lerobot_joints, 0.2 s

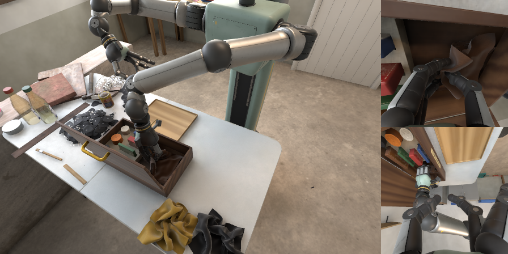R joints 106 73 -88 107 -65 43 -37, 504 -234 261, 8 74 -66, -100 4 -7, 13, tips 0 -16 145, 23 103 129, 0 14 147, -23 103 129. L joints 101 -21 -135 42 -73 32 73, 644 -20 35, 10 22 -97, -17 96 20, 0, tips 0 9 145, 23 4 144, 0 -9 149, -23 0 145. Torso joints 585. Base. Camera 885 418 729, -49 -46 -74, -64 77 -4
{"right_j1.pos": 105.8, "right_j2.pos": 72.5, "right_j3.pos": -87.5, "right_j4.pos": 107.1, "right_j5.pos": -65.4, "right_j6.pos": 42.8, "right_j7.pos": -37.4, "right_grip.pos": 10, "right_thumb_x.pos": 0.0, "right_thumb_y.pos": -15.9, "right_thumb_z.pos": 144.9, "right_index_x.pos": 23.0, "right_index_y.pos": 102.5, "right_index_z.pos": 129.2, "right_middle_x.pos": 0.0, "right_middle_y.pos": 14.4, "right_middle_z.pos": 146.9, "right_ring_x.pos": -23.0, "right_ring_y.pos": 102.6, "right_ring_z.pos": 129.2, "left_j1.pos": 101.4, "left_j2.pos": -21.0, "left_j3.pos": -134.6, "left_j4.pos": 42.5, "left_j5.pos": -72.6, "left_j6.pos": 31.6, "left_j7.pos": 72.9, "left_grip.pos": 0, "left_thumb_x.pos": 0.0, "left_thumb_y.pos": 8.5, "left_thumb_z.pos": 145.0, "left_index_x.pos": 23.0, "left_index_y.pos": 3.7, "left_index_z.pos": 144.5, "left_middle_x.pos": 0.0, "left_middle_y.pos": -9.1, "left_middle_z.pos": 149.0, "left_ring_x.pos": -23.0, "left_ring_y.pos": 0.3, "left_ring_z.pos": 145.3, "t1.pos": 584.9, "forward.pos": 0.0, "left.pos": 0.0, "turn_left.pos": 0.0}

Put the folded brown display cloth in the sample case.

{"right_j1.pos": 105.8, "right_j2.pos": 72.5, "right_j3.pos": -87.5, "right_j4.pos": 107.1, "right_j5.pos": -65.4, "right_j6.pos": 42.8, "right_j7.pos": -37.4, "right_grip.pos": 10, "right_thumb_x.pos": 0.0, "right_thumb_y.pos": -16.3, "right_thumb_z.pos": 145.1, "right_index_x.pos": 23.0, "right_index_y.pos": 103.0, "right_index_z.pos": 128.9, "right_middle_x.pos": 0.0, "right_middle_y.pos": 14.6, "right_middle_z.pos": 146.9, "right_ring_x.pos": -23.0, "right_ring_y.pos": 102.8, "right_ring_z.pos": 128.9, "left_j1.pos": 101.5, "left_j2.pos": -21.1, "left_j3.pos": -134.6, "left_j4.pos": 42.4, "left_j5.pos": -72.6, "left_j6.pos": 31.7, "left_j7.pos": 72.8, "left_grip.pos": 0, "left_thumb_x.pos": 0.0, "left_thumb_y.pos": 13.5, "left_thumb_z.pos": 144.0, "left_index_x.pos": 23.0, "left_index_y.pos": -11.3, "left_index_z.pos": 146.5, "left_middle_x.pos": 0.0, "left_middle_y.pos": -12.1, "left_middle_z.pos": 146.0, "left_ring_x.pos": -23.0, "left_ring_y.pos": -12.7, "left_ring_z.pos": 146.3, "t1.pos": 584.9, "forward.pos": 0.0, "left.pos": 0.0, "turn_left.pos": 0.0}
